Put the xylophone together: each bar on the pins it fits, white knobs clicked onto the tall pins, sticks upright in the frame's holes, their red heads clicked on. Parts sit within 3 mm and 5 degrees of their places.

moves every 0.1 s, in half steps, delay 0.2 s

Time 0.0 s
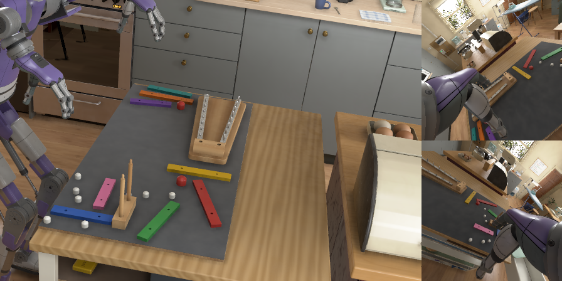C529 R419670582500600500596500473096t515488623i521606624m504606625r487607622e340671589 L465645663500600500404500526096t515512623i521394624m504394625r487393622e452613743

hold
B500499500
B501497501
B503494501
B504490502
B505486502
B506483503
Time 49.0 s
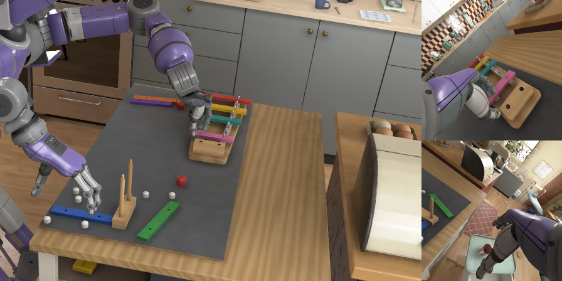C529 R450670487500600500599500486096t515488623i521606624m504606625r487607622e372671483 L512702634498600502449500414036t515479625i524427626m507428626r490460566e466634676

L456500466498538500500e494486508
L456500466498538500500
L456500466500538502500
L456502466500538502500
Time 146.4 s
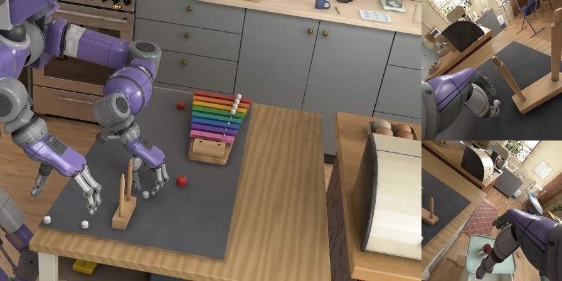C529 R450670487500600500599500486096t515488623i521606624m504606625r487607622e371671483 L484716570500600500401500514021t515471624i524435626m507435625r490459566e470661648

Lt500497500i500506500m500505500
L500500500t500496500i500506500m500505500
Lt500496500i499506500m500505500
Lt500501500i499501499m500503500
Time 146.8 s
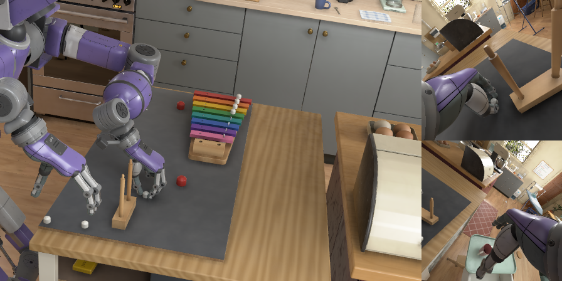C529 R450670487500600500599500486096t515488623i521606624m504606625r487607622e371671483 L484718570500600500401500514011t515467624i524442626m507441625r490459566e470662648

Lt500495499i499503499m499501499
L502498502t501490497i499504498m499502498r500500497
L506484518t501486496i499506498m500504498
L510470540t502488496r500500497
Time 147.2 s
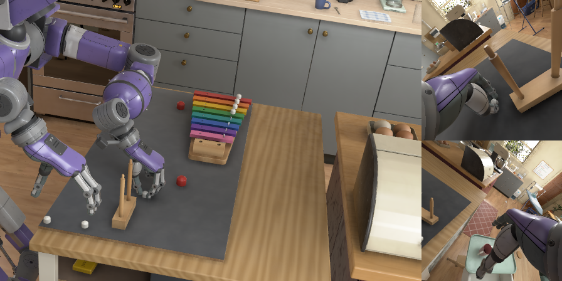C529 R450670487500600500599500486096t515488623i521606624m504606625r487607622e371671483 L484717571500600500401500514009t515466624i524443626m506443625r490459564e470662649

L516468570i499507498m500505498r500500497e502474572
L524470594e496472596
L526474604i498508497m499506497r500500497e486476608
L526478602e478480604
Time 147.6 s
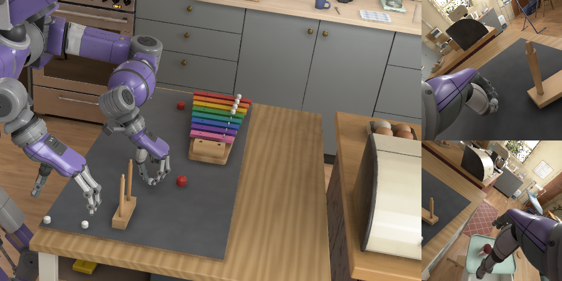C529 R450670487500600500599500486096t515488623i521606624m504606625r487607622e371671483 L488711585500600500401500514008t515465624i525443626m506442625r490459561e470657664

L528478604r500499497e470480604
L530480604e462482600
L536478602
L542482602r500499498
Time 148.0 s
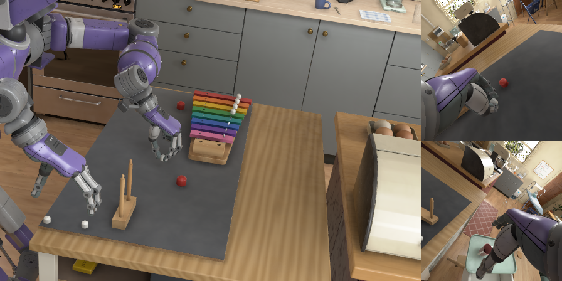C529 R450670487500600500599500486096t515488623i521606624m504606625r487607622e371671483 L494706607500600500401500514007t515466624i524444626m506443625r490459558e463653686

L546486600
L550486598e450488566
L554490596e454488554
L558492590e460492544
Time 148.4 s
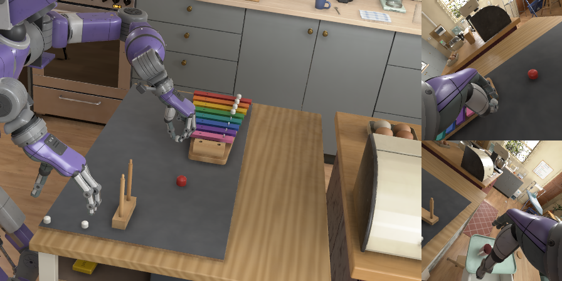C529 R450669487500600500599500486096t515488623i521606624m504606625r487607622e371671483 L504703629500600500401500514007t515466624i524444626m506443625r490458556e452651704

L564494590e468496532
L568494590e476498522
L570496586e484498514
L572500584e494500506
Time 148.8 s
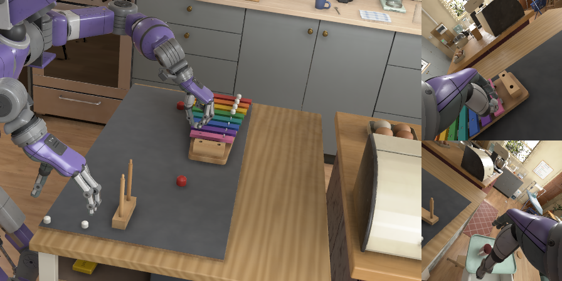C529 R450669487500600500599500486096t515488623i521606624m504606625r487607622e371670483 L517701648500600500401500514007t515466624i524444626m506443625r490458556e445649711

L572500578e506502496
L572498578e512502490
L568498574e514502486
L556502562e512502486
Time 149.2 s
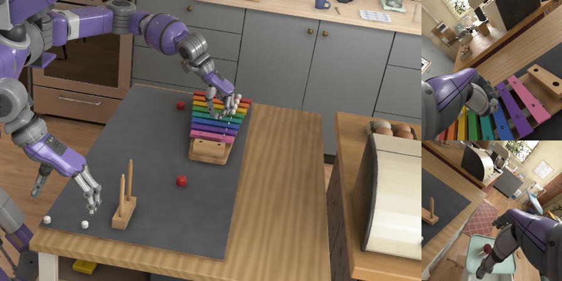C529 R450669487500600500599500486096t515488623i521606624m504606625r487607622e371671483 L535701669499600500401499514007t515466624i524444626m506443625r490458556e446650711

L532508536t501489497m500504499r500499500
L510512510
L500508500
hold
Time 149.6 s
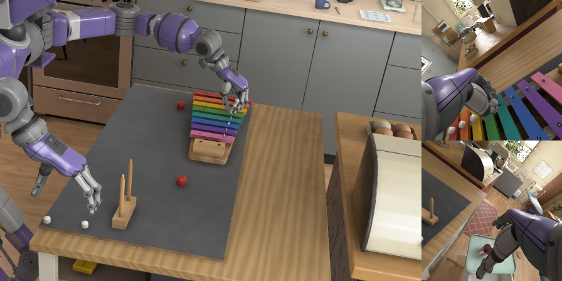C529 R450670487500600500599500486096t515488623i521606624m504606625r487607622e371671483 L541702675500600500401500514008t514466624i524444625m506443625r490457556e448650708

hold
hold
L500502498
L500504496
L500506496
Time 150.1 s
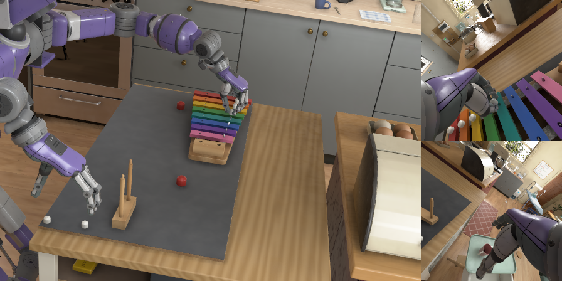C529 R450670487500600500599500486096t515488623i521606624m504606625r487607622e371670483 L540703675500600500401500514008t514466624i524444625m506443625r490457556e448651708

L502506498
L500514500
L500518500
L500512500
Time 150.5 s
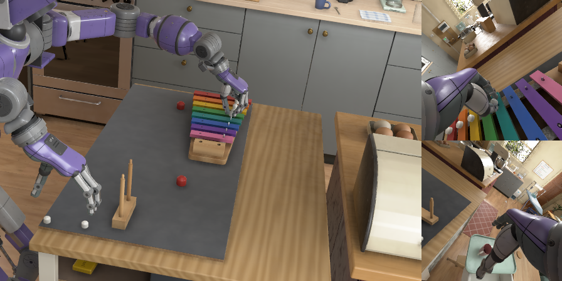C529 R450670487500600500599500486096t515488623i521606624m504606625r487607622e371670483 L541705674500600500401500514008t514466624i524444625m506443625r490457556e448651708

L500504500
hold
hold
Lt501494499i499503499m500503499
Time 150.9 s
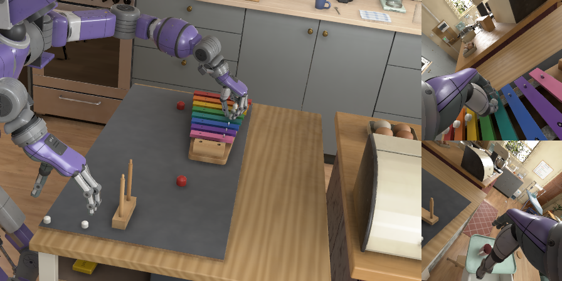C529 R450670487500600500599500486096t515488623i521606624m504606625r487607622e371670483 L541706674500600500401500514008t514466624i524444625m506443625r490457556e448652708

Lt500501500i500501500m500501500
Li500499500m500499500
Lt500501500i500498500m500498500
Lt500501500i500498500m500497500
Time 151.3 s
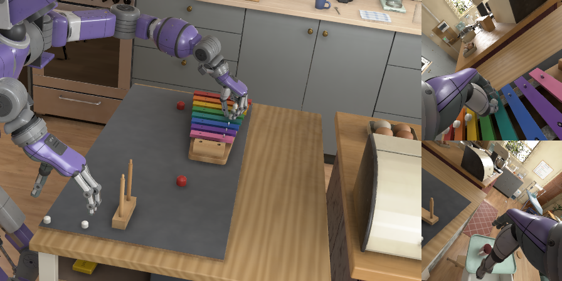C529 R450670487500600500599500486096t515488623i521606624m504606625r487607622e371670483 L541706674500600500401500514011t514468624i524443626m506442626r490457556e448652708

Lt500502500i500497500m500497500
Lt500503500m500497500
Lt501501500i500496500m500497500r500502504
Lt501499500r500503506
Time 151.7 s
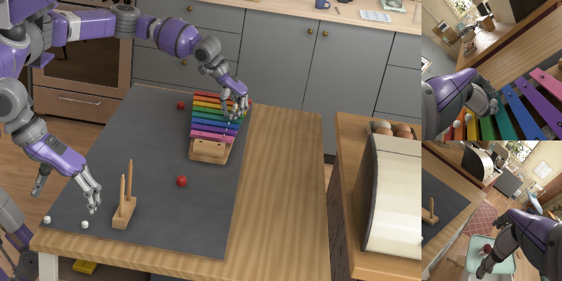C529 R450670487500600500599500486096t515488623i521606624m504606625r487607622e371670483 L541706674500600500401500514016t514470624i524440626m506439626r490457556e448652708

Lr500503507
L500496500r500501505
L500492500i499500500r500500504
L500488500t500495500i499506500m500506500
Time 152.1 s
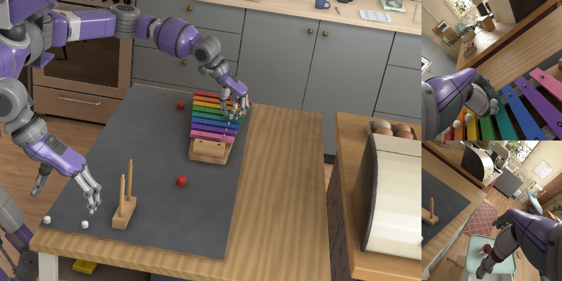C529 R450670487500600500599500486096t515488623i521606624m504606625r487607622e371670483 L541706674500600500401500514017t515469624i524437626m506437626r490460563e448652708

L496488500
L496490502t500495500i500507500m500506500r500500501
Lt500495500i500507500m500506500
L500502500t500495500i500507500m500506500
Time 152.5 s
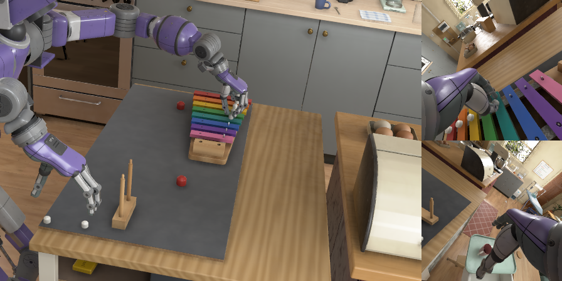C529 R450670487500600500599500486096t515488623i521606624m504606625r487607622e371670483 L540704675500600500401500514005t515464625i524444626m506443626r490460566e448651708

Lt500495500m500501499
L498512498500500500500t500498500i500504499m500502499
L498526500t502488495i498508497m500508496r500500499
L498536502t501494497i499504498m500506498r500500498
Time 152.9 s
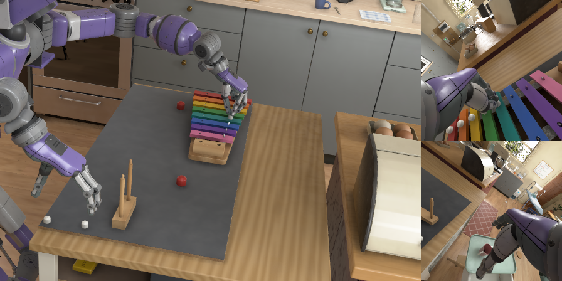C529 R450670487500600500599500486096t515488623i521606624m504606625r487607622e371670483 L540704675501600500401501513000t514460625i524450626m506445626r490460566e448651708

L496542502
L496546502r500500498
hold
hold
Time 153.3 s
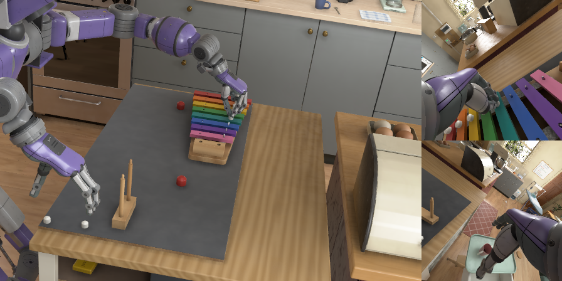C529 R450670487500600500599500486096t515488623i521606624m504606625r487607622e371670483 L541705675503600499401503513000t513460623i524450625m506445626r490460564e447652709

hold
L496510502
L492480496
L482466480500506502500t502494499
L468464460500512500500e490480510
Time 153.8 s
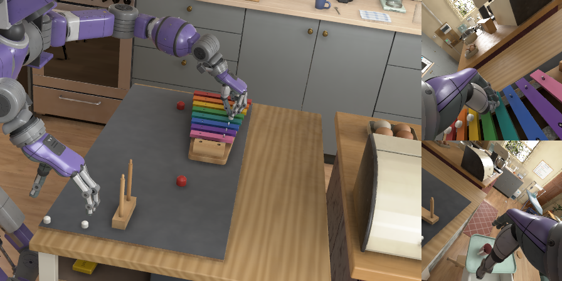C529 R450670487500600500599500486096t515488623i521606624m504606625r487607622e371671483 L540704675501600500401501513000t514459623i524449626m506444627r490460563e447652709

L450482440500518500500t501501500i500499500m500499499e488486512
L440496422500524500500t501510501i501490501m500491500r500500502e484494514
L434504416500526500500t501515501i500484501m500486500r500500503
L432506414500526502500t500514501i500485500m500487500
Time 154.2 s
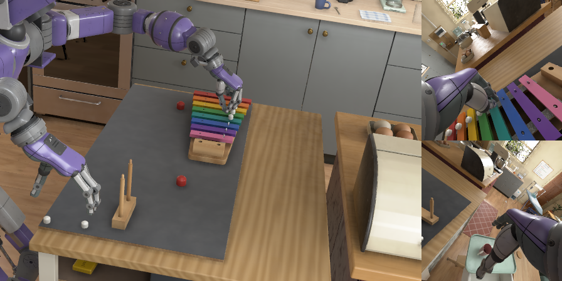C529 R450669487500600500599500486096t515488623i521606624m504606625r487607622e371670483 L530699662501600500404501526000t515460623i524448625m506445625r490460564e445649711

L430508414500526502500m500493500
L434508416500524502500
L434508414498526502500e508498494
L432506414498526500500
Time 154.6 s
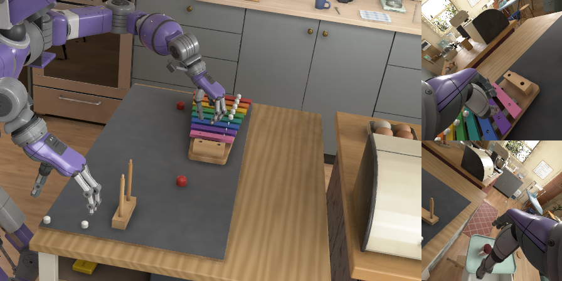C529 R450669487500600500599500486096t515488623i521606624m504606625r487607622e371670483 L515701644501600501410500544025t515473624i524433625m506433625r490460566e444650711

L432506414500526500500
L434506416500526502500
L432508414500526502500
L432508414500526500500e532502464
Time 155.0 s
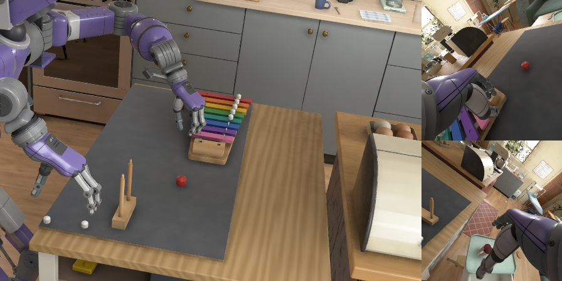C529 R450669487500600500599500486096t515488623i521606624m504606625r487607622e371670483 L500702625500600500421500561026t515474624i524433625m506433625r490460566e449650708

L432506414500526500500e536500456
L434506416498526500500e536500452
L432508414498526502500e538504444
L434506416500526502500
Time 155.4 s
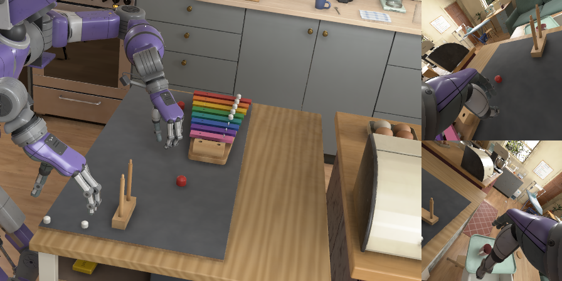C529 R450670487500600500599500486096t515488623i521606624m504606625r487607622e371671483 L485703606501600500434500575026t515474624i524433625m506433625r490460566e456651699

L434506416500526500500
L432506414500526500500
L432506416500526500500
L434508416500526500500e528508416
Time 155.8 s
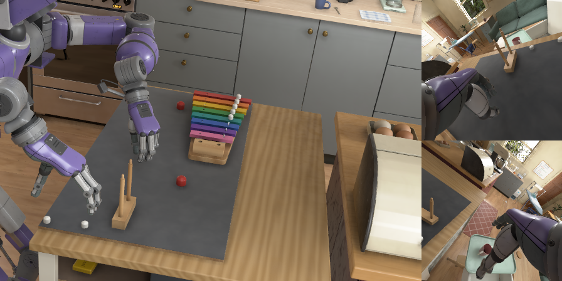C529 R450669487500600500599500486096t515488623i521606624m504606625r487607622e371670483 L473704589501600500448500586026t515474624i524433625m506433625r490460566e464653683

L432508414498526500500e524506410
L432506414498526500500e518506408
L434506416500524502500e512508406
L432506414500526502500e506508402
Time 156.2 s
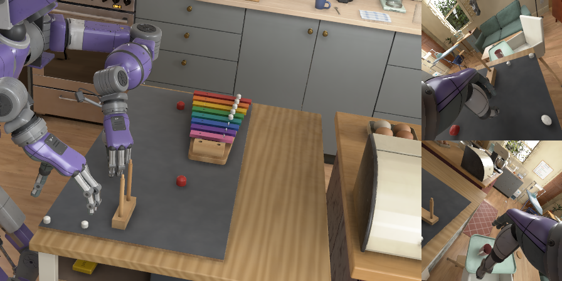C529 R450670487500600500599500486096t515488623i521606624m504606625r487607622e371670483 L458706571501600500466500594026t515474624i524433625m506433625r490460566e470654664

L432508414498526500500e498508402
L432506416498526500500
L432508416500526500500
L434510418500524500500e476538408
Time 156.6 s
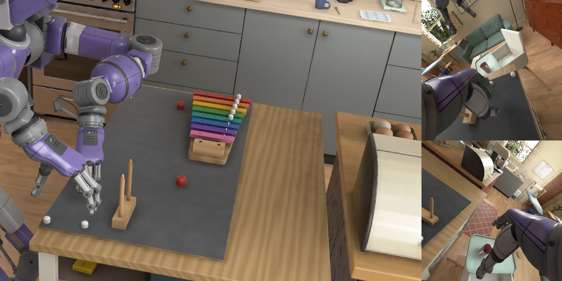C529 R450669487500600500599500486096t515488623i521606624m504606625r487607622e371670483 L443707552500600500485500599026t515474624i524433625m506433625r490460566e470656642

L450514436498518500500
L466518456498514500500
L484512480
L494504494
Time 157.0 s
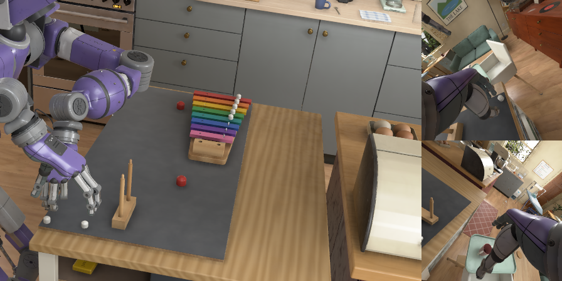C529 R450670487500600500599500486096t515488623i521606624m504606625r487607622e371670483 L430710536500600501501499600026t515474624i524433625m506433625r490460566e465662627

hold
hold
L502514498e496526504
L504528498t500496500i500503500m500502500e490550504
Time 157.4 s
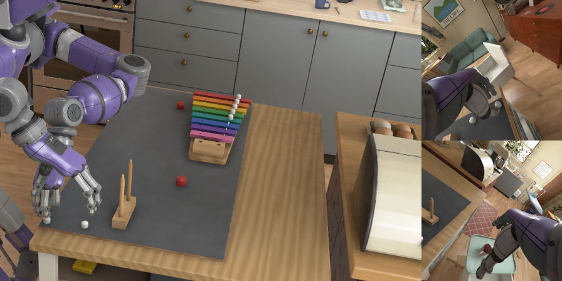C529 R450669487500600500599500486096t515488623i521606624m504606625r487607622e371670483 L429711535500600500503500600026t515474624i524433625m506433625r490460566e465662626

L504532498t500494500i500505500m500504500e490550506
L500526500i500505500m500504500e492534506
L498516500t500495500i500505500m500504500
Lt500496500i500505500m500504500
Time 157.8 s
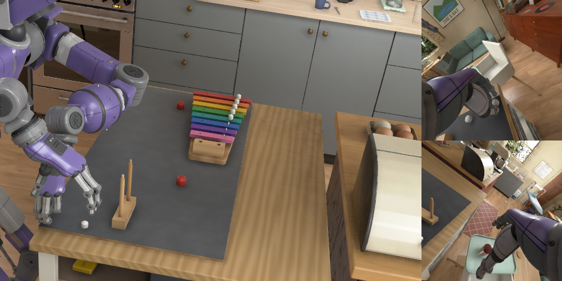C529 R450670487500600500599500486096t515488623i521606624m504606625r487607622e371671483 L429717534500600500503500600017t515469624i524437625m506436625r490460566e463671627

L500500500t500496500i499505500m500504500
Lt500496500i499506500m500505500
Lt500498500i500501500m500501500
Lt501494498i499502499m500501499r500500499
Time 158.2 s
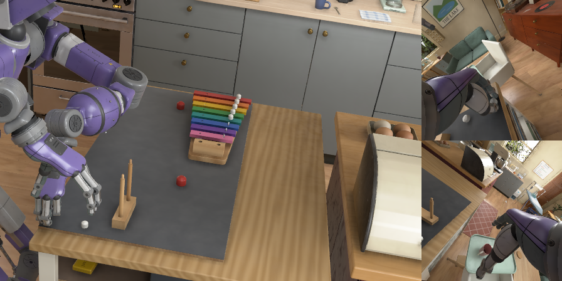C529 R450670487500600500599500486096t515488623i521606624m504606625r487607622e371670483 L429718534500600500503500600010t515466625i524442626m506440626r490460566e462672627

L502496502t501489496i499504498m500503498r500500497
L510478510t501488496i499506498m500505498
L520460524500496502500r500500497
L542462550500492502500i499507498m499506498r500500497
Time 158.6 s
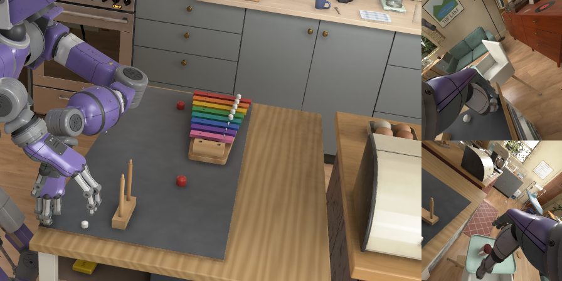C529 R450670487500600500599500486096t515488623i521606624m504606625r487607622e371671483 L430716535500600500503500600008t515464624i524442626m506440625r490460564e463671628

L560474572500490500500r500500497
L570484584500490500500r500500497
L572490586500488500500
L570492584500488500500r500499497e508484600
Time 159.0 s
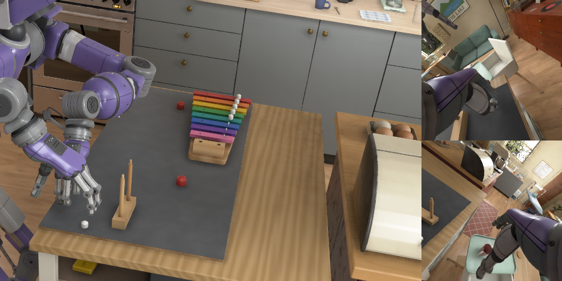C529 R450670487500600500599500486096t515488623i521606624m504606625r487607622e371671483 L442709549500600500496500600008t515464624i524443626m506441625r490460560e468668644

L570494582502488500500
L570494582502488500500
L572492586500488500500r500499499
L570492586500490500500
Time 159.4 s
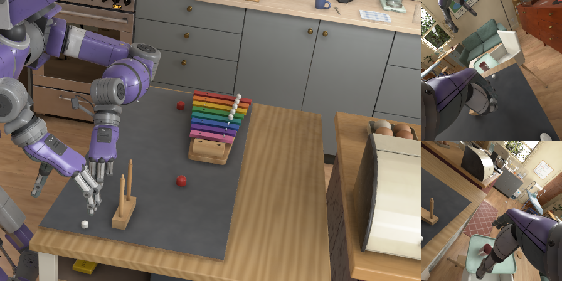C529 R450670487500600500599500486096t515488623i521606624m504606625r487607622e371671483 L460707570500600499485501599008t514464624i524443626m506441625r490459557e468665666

L570492584502490500500
L572492584502488500500r500499499e474480578
L572492584500488500500
L572492586502488500500
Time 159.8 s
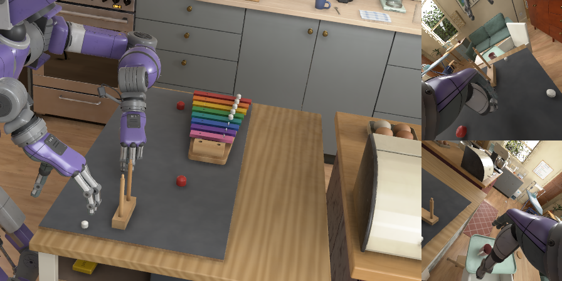C529 R450670487500600500599500486096t515488623i521606624m504606625r487607622e371671483 L473706586500600500478500598008t514464624i524443626m506441625r490458556e463662685

L570494584502488500500
L570494584500488500500
L572492584500488500500
L570492582502488500500e476486534
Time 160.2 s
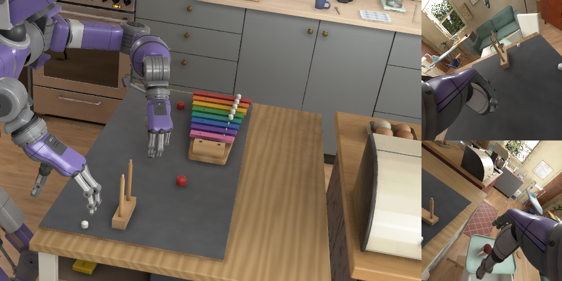C529 R450670487500600500599500486096t515488623i521606624m504606625r487607622e371671483 L489704605500600499469500595008t514464624i524443626m506441625r490457556e456660698

L570492584502488500500e478486530
L572492586500488500500e482490524
L570494584500488500500
L570492584500488498500
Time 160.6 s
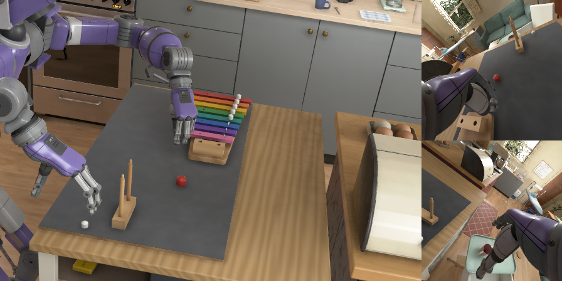C529 R450670487500600500599500486096t515488623i521606624m504606625r487607622e371671483 L506702626500600500460500592008t514464624i524443626m506441625r490457556e451658704

L570492584502488498500
L570492584502488500500
L572492584500488500500
L572494584500488500500
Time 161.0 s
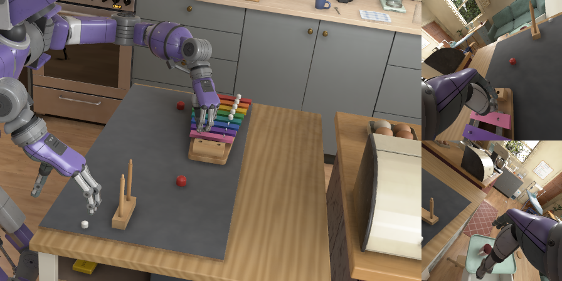C529 R450670487500600500599500486096t515488623i521606624m504606625r487607622e371671483 L522700645500600500452500588008t514464624i524443626m506441625r490457556e450658706

L568496582502488500500e518490480
L560504572502490498500e522492476
L552510560502492498500e518498474
L530518534e516502480
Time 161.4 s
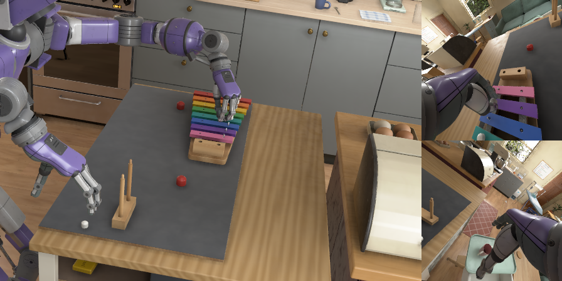C529 R450669487500600500599500486096t515488623i521606624m504606625r487607622e371670483 L536700662500600500445500584008t514464624i524443626m506441625r490457556e453656701

L510516512500498500500
hold
L500502500
hold
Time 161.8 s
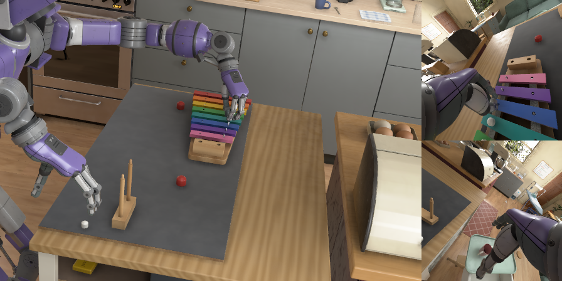C529 R450670487500600500599500486096t515488623i521606624m504606625r487607622e371671483 L538703665500600500444500583008t514464624i524443626m506441625r490457556e455657699

hold
L500504496
L498510496502498500500
L498516498
L500518500
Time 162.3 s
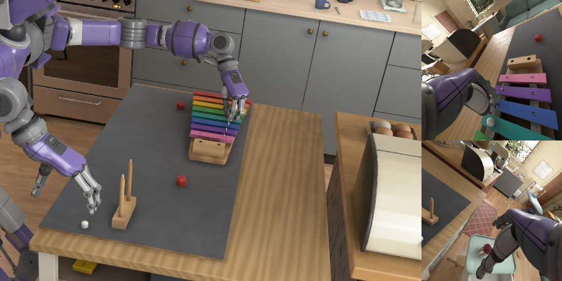C529 R450670487500600500599500486096t515488623i521606624m504606625r487607622e371671483 L538704664500600500444500583008t514464624i524443626m506441625r490457556e455658699

L500512500
hold
hold
Lt501492498i498505498m500504498
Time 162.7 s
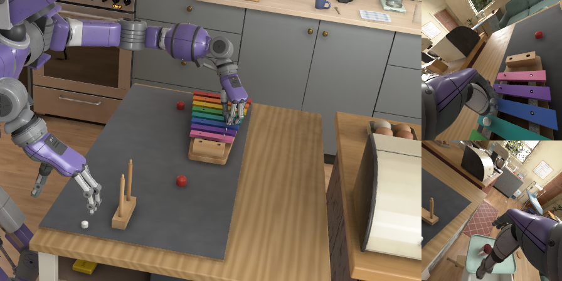C529 R450670487500600500599500486096t515488623i521606624m504606625r487607622e371671483 L538706664500600501443499582008t514464624i524443626m506441625r490457556e455659699

Lt500497499i499502499m500501499
Lt500501500i500499500m500499500
Lt500501500i501499500m500499500
Lt500501500i500498500m500498500
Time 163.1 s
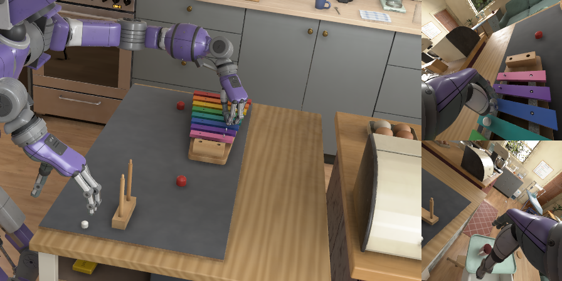C529 R450670487500600500599500486096t515488623i521606624m504606625r487607622e371671483 L538706664500600501443499582011t514466625i524442626m506440625r490457556e455659699

Lt500502500i500497500m500497500
Lt500503500i500497500m500497500
Li500496500m500499500r500501502
Lt501501500i500498500r500501505
